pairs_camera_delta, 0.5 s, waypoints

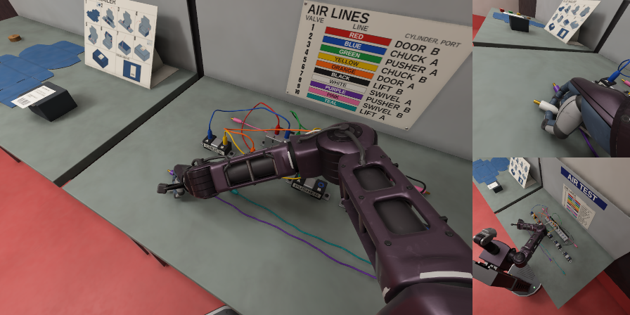R -170 88 614, -42 66 62, -25 -74 62, 3, tips 14 27 90, 15 48 92, 5 37 53, -8 34 48, -18 35 43. Base. Head 0 50. Camera 532, 0 -64 -77

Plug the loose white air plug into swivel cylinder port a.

position x=+44 y=-62 z=-87 rotation rx=+12.6 ry=-0.1 rz=-12.4 grip=-3 thumb thumb_x=+1 thumb_y=+10 thumb_z=-4 index index_x=+2 index_y=-10 index_z=-6 middle middle_x=+0 middle_y=+0 middle_z=+0 ring ring_x=-1 ring_y=+1 ring_z=-1 little little_x=+0 little_y=-1 little_z=+1 | base forward=+0 left=+0 turn_left=+0.0 | head pan=+0.1 tilt=+0.1
